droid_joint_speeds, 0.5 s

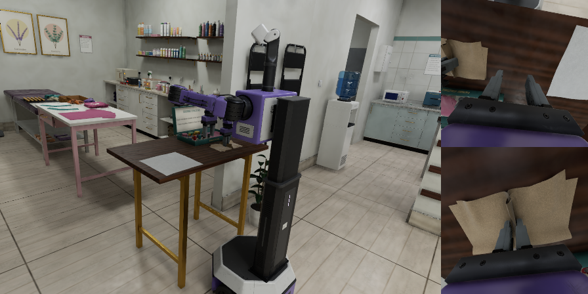R joints 96 43 59 110 -74 -74 91, 445 -166 14, 0 0 -100, 7 100 0, 12. L joints 99 29 76 111 -58 -93 106, 419 41 123, 1 0 -100, 5 100 0, 49. Torso joints 769. Base. Camera -735 1213 579, 63 -71 -31, -73 -68 7

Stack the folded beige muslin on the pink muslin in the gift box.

[0.08, 0.02, 0.00, 0.05, 0.07, -0.05, 0.02, 1.00, 0.00, 0.00, 0.00, 0.01, 0.00, 0.00, 0.01, 0.48, 0.000, 0.000, 0.000, 0.000]
